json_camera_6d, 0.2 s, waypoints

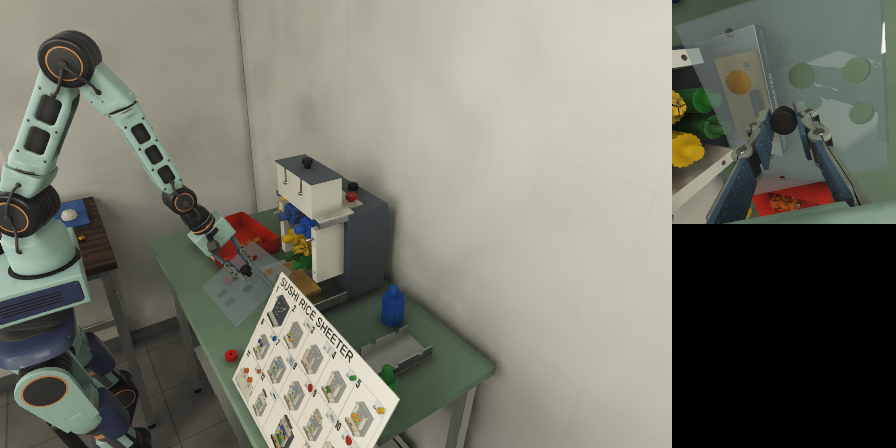R -253 124 1212, 42 66 62, -69 68 -25, 26. Base. Camera 841, 0 -88 -48
{"arm": {"position": [-0.253, 0.124, 1.212], "rotation": [0.585, 0.327, -0.742, -0.693, 0.677, -0.248], "gripper": 0.026}, "base": [0.000, 0.000, 0.000]}

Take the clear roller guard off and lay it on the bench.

{"arm": {"position": [-0.269, 0.133, 1.220], "rotation": [0.583, 0.321, -0.747, -0.746, 0.575, -0.335], "gripper": 0.000}, "base": [0.000, 0.000, 0.000]}
